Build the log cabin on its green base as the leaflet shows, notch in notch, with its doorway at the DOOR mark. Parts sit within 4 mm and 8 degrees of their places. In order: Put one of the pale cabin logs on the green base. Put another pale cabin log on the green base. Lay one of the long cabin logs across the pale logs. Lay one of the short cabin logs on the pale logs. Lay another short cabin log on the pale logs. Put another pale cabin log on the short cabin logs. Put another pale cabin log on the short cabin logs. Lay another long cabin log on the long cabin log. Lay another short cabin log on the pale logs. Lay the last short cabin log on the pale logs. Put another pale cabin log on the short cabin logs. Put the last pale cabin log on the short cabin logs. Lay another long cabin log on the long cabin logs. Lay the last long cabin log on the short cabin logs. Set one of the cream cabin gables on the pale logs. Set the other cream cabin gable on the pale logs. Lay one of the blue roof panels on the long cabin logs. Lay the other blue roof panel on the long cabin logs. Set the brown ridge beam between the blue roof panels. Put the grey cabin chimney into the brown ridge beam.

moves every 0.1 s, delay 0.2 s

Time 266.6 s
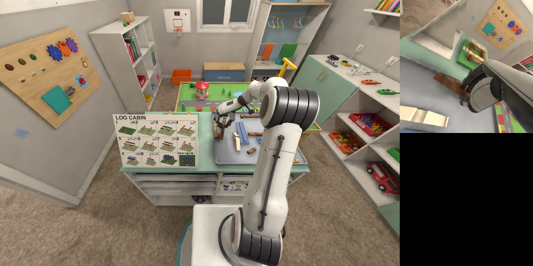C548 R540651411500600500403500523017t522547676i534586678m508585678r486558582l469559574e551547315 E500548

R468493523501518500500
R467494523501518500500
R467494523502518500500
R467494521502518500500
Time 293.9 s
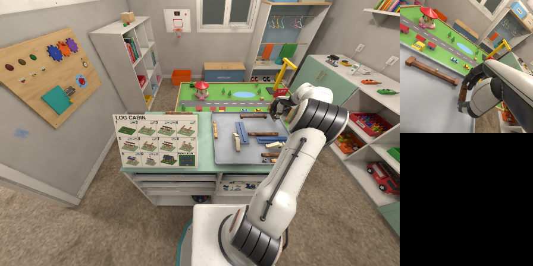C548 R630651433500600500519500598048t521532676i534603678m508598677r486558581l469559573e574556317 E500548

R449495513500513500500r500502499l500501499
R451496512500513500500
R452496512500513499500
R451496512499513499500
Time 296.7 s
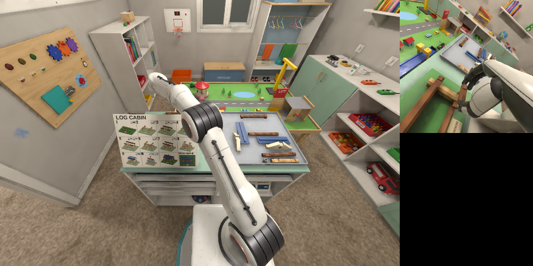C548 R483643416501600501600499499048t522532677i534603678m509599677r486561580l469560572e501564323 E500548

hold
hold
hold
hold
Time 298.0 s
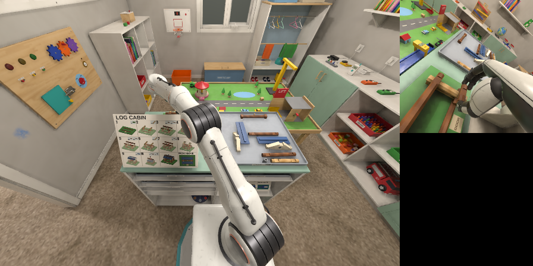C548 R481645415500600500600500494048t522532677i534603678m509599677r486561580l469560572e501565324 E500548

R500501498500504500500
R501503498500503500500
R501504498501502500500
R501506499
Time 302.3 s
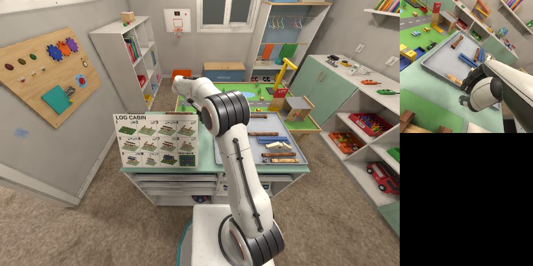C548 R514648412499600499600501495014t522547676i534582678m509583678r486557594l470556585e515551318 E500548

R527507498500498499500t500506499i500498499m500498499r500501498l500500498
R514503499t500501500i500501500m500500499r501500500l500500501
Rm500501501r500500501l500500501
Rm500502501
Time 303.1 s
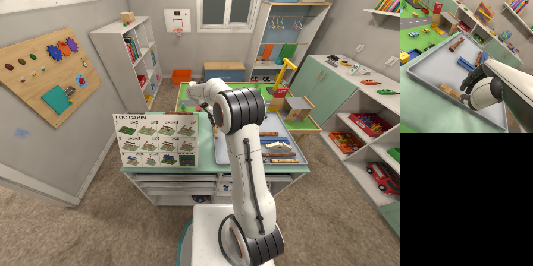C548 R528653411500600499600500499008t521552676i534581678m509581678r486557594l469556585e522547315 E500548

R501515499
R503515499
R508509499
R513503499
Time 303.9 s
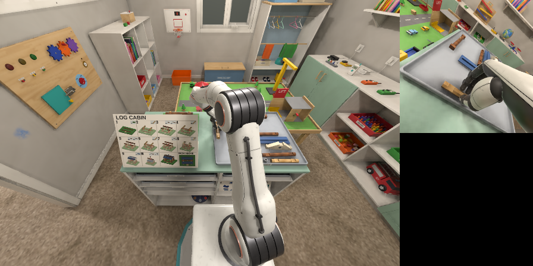C548 R533660411499600500600501498010t521551677i534581678m509582678r486557594l469556585e523549317 E500548

R509500499t501503500
hold
hold
R501500499t500496499i500505500m500505500
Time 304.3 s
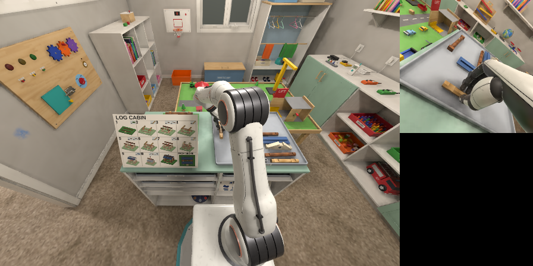C548 R538660411499600500600501498009t521551677i534582678m509582678r486557594l469556585e525548317 E500548

Rt500489499i500512500m500510500
Rt500488499i500510500
Rt500492500i500505500
Rt500498500
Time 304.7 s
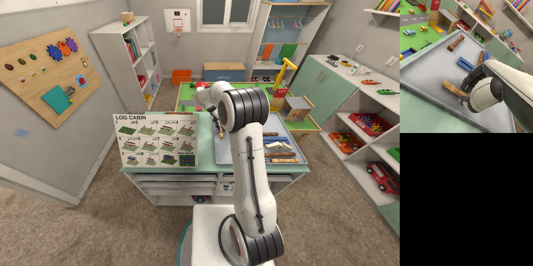C548 R538660411500600500600500498019t521547676i534587678m509587678r486557594l469556585e525548317 E500548

Rt500501501i500499500
hold
hold
hold
hold
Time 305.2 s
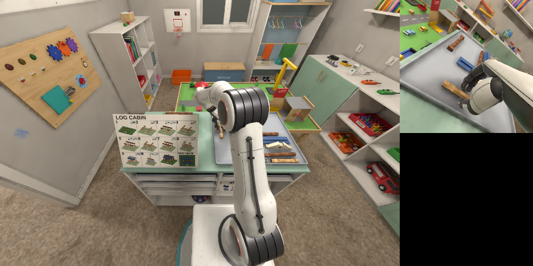C548 R538660411500600500600500498030t521541677i534591678m509592678r486557594l469556585e525548317 E500548

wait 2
R501502499
R500507499500501500500
R500507499500502500500
R500503500
hold
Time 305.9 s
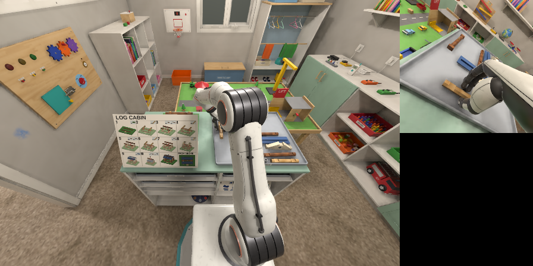C548 R538662411500600500600500498029t521541677i534591678m509592678r486557594l469556585e525549318 E500548

hold
Rt500504500i500498500m500497500
Rt500506500i500495500m500495500
Rt500506500m500495500
Rt500506500i500495500m500495500
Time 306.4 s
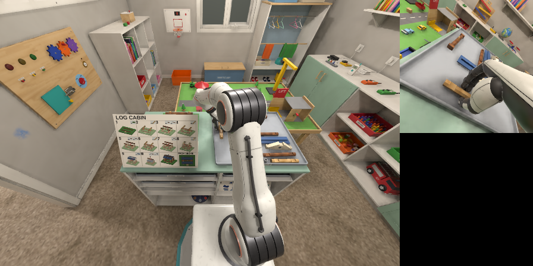C548 R538663411500600500600500497026t521543677i534590678m509590678r486557594l469556585e525549319 E500548

Rt500501500i500495500m500499500
Rt500505498i500499499m500498499l501500499
Rt501510497i499497499m500496498r500500497l501500497
Rt501516495i499495498m500494497r500500496l501500496
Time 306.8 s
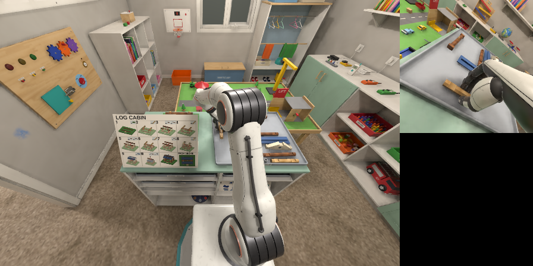C548 R538663411500600500600500497020t521545678i534586679m509586678r486557594l470556585e525549319 E500548

Rm499493497r500500496l501501496
Ri499493498r500500496l501501496
R501497499r500501496l501501496
R501487499r500501496l500501497
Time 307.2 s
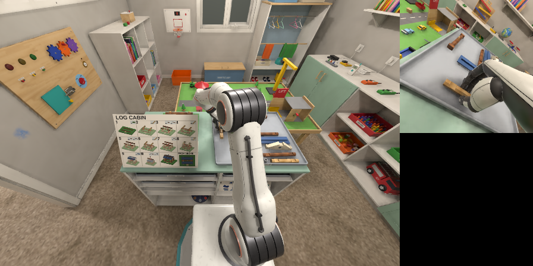C548 R538663411500600500600500497017t522548676i534586678m509586678r486557590l470556581e525549319 E500548

R500475499r500501496l500501497
R497467500500499500500
R493467500500496500500r500501496l500501497
R483471502500491500500
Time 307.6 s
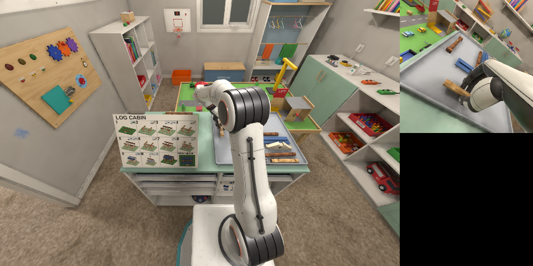C548 R538657411500600500600500497017t521548676i534586678m508586678r486558585l470558576e525548316 E500548

R473479504500487500500
R467486505500484500500r499502498l500501498
R465491505500482500500
R465494505500482500500
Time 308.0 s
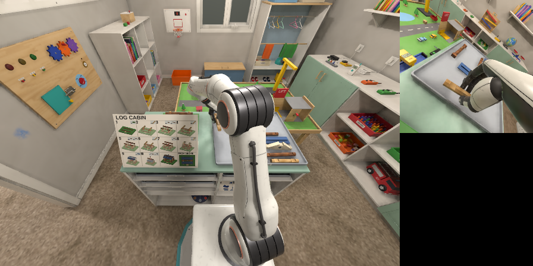C548 R530645413500600500600500509017t521548676i534586678m508586678r486559581l469559573e524544311 E500548

R465496505500482500500
R465496505501482501500
R465496505501482501500
R469496504501482501500
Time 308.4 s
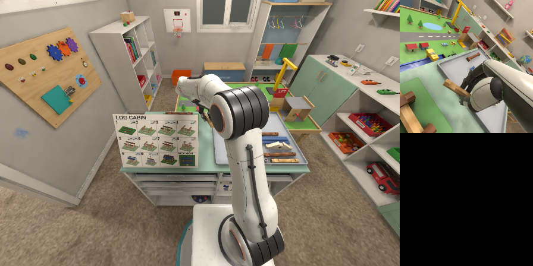C548 R514642416501600499593499536017t521548676i534586678m508586678r485560580l469560572e520543309 E500548

R473496504500481501500
R477496503500482502500
R479496503501482502500
R481497502501482501500
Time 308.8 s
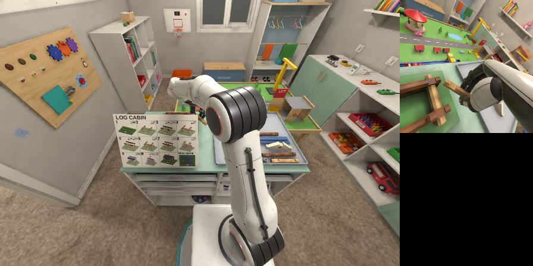C548 R499641418501600499577500564017t521548676i534586678m508586678r485560580l469560572e518542306 E500548

R481497502501481501500
R483497502501481501500
R485497502500482501500
R486497502500482501500
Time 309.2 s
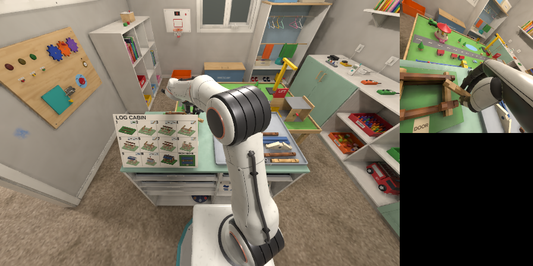C548 R490640420501600500556500583017t521548676i534586678m508586678r485560580l469560572e518540303 E500548

R487497502501482501500
R487497501501482502500
R488497501500482502500
R489497501500482501500i498492497r500501499
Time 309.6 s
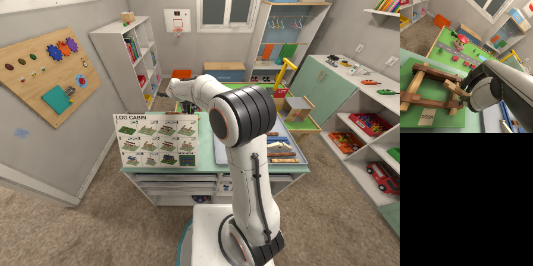C548 R482639421501600500531500595017t521548676i534586678m508586678r485560580l469560572e519539301 E500548

R489497501501482501500
R490497501501482501500
R490498501500482501500
R490498502500482502500
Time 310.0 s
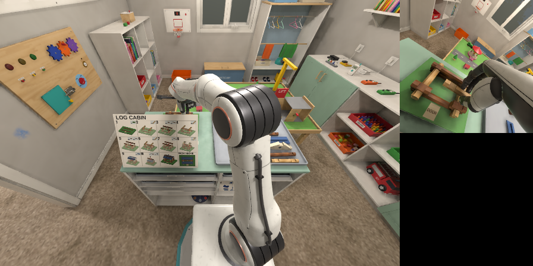C548 R476639422501600500503500600017t521548676i533586678m508586678r486561579l469560572e521539301 E500548

R490498502500482502500
R490497501500482501500
R490497501500482501500
R490497501500482502500
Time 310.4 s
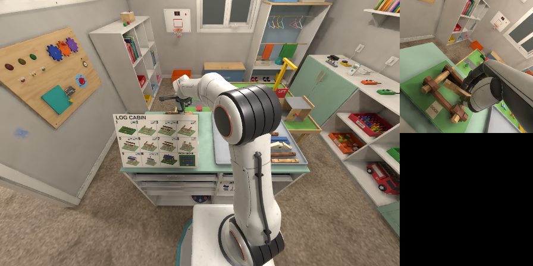C548 R471638423501600500475500597017t521548676i533586678m508586678r486561579l469560572e522539302 E500548

R489498502500482502500
R490498502500482502500
R490498502500482502500
R490497501500482502500
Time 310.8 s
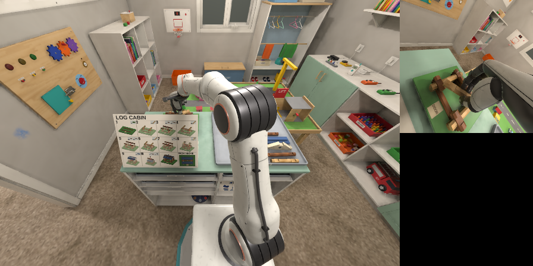C548 R466638424501600501449500586017t521548676i533586678m508586678r486561579l469560572e522541305 E500548

R489498501499482501500
R489498501499482501500
R489498502499482501500
R490498502500482502500
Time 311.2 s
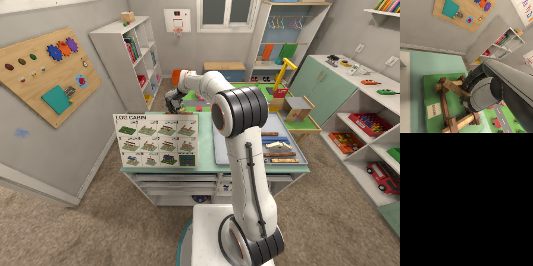C548 R460637425501600501427500568017t521548676i533586678m508586678r486561579l469560572e521544311 E500548

R490498501500482502500
R490498501499482501500
R489498502499482501500
R489498502499482501500
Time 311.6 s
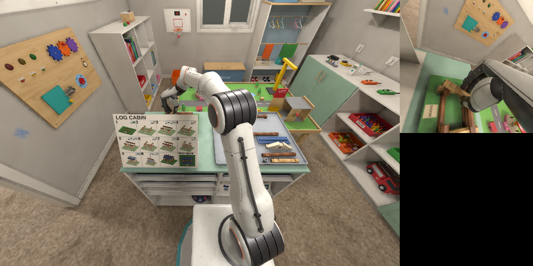C548 R456637426500600501412500548017t521548676i533586678m508586678r486561579l469560572e519550318 E500548

R489498501499483501500
R489499501499483501500
R490503501499483501500
R494512501499488501500
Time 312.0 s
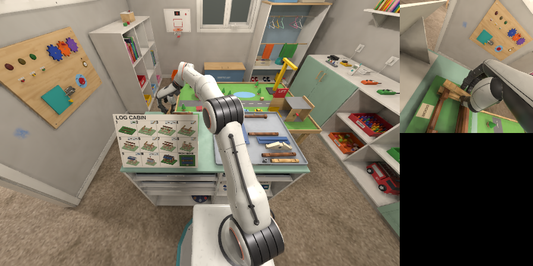C548 R449636427500600501402500518017t521548676i533586678m508586678r486561579l469560572e516560327 E500548

R497518500499494500500
R499512499
R501503499500500501500
hold
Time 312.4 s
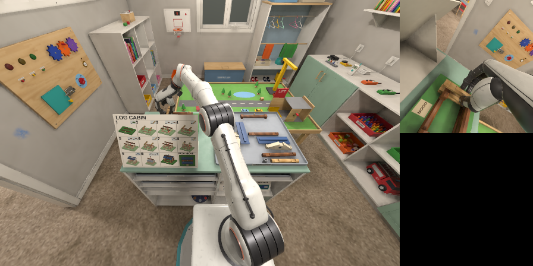C548 R447641428500600500400500503017t521548676i533586678m508586678r486561579l469560572e514571334 E500548

R501499499
R500500499
R501504499
R502508499500500499500
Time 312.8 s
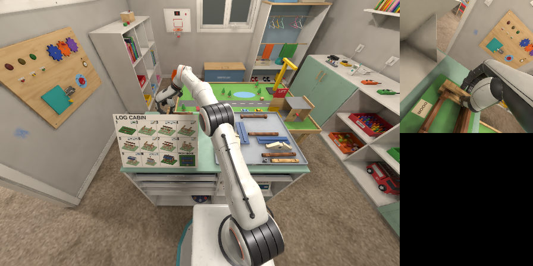C548 R446642428499600500400499503017t521548676i533586678m508586678r486561579l469560572e514571334 E500548

R502510499
R501508499
R501504499
hold
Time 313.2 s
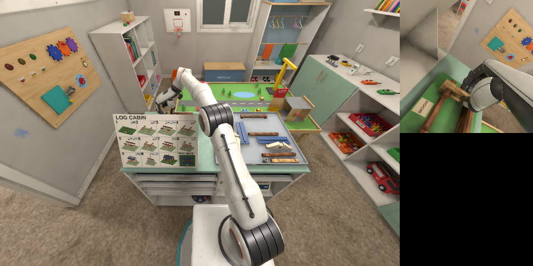C548 R447645428500600500400500503017t521548676i533586678m508586678r486561579l469560572e513572335 E500548

hold
R501501498
R501500497
R502500498
R503500499
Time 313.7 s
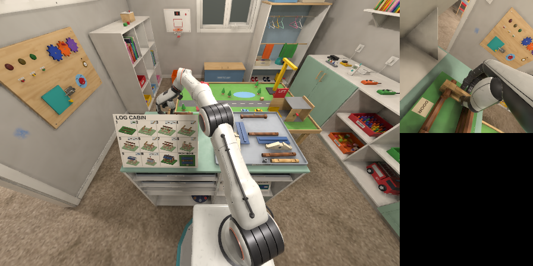C548 R447646428500600500400500503017t521548676i533586678m508586678r486561579l469560572e513572335 E500548

R503501500
R502501501
R501501501
R500501501
